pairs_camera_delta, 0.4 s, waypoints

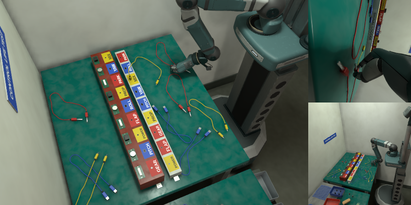R 105 -195 1573, -52 -13 84, -74 56 -37, 1, tips 15 35 124, 16 59 125, 7 44 67. Base. Camera 1226, 0 -55 -83

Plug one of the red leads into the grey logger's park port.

position x=+0 y=-7 z=-11 rotation rx=+0.1 ry=+0.0 rz=+0.1 grip=-1 thumb thumb_x=+1 thumb_y=+8 thumb_z=-2 index index_x=+1 index_y=-9 index_z=-3 middle middle_x=+0 middle_y=+0 middle_z=-3 | base forward=+0 left=+0 turn_left=+0.0
